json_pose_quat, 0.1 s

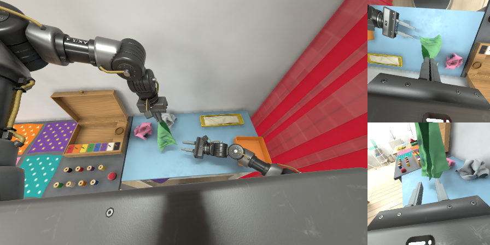R 397 -30 157, 31 92 -25, 95 -32 0, 31. L 454 81 365, -6 -10 -99, 17 98 -11, 2. Base. Head -5 57. Camera 120 -6 838, 54 -5 -84, -9 -100 0
{"right": {"position": [0.397, -0.030, 0.157], "rotation": [0.358, -0.641, -0.463, -0.497], "gripper": 0.031}, "left": {"position": [0.454, 0.081, 0.365], "rotation": [0.024, -0.086, -0.994, 0.054], "gripper": 0.002}, "base": [0.000, 0.000, 0.000], "head": [-0.086, 0.995]}

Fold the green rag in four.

{"right": {"position": [0.397, -0.025, 0.155]}, "left": {"gripper": 0.000}, "head": [-0.083, 0.996]}
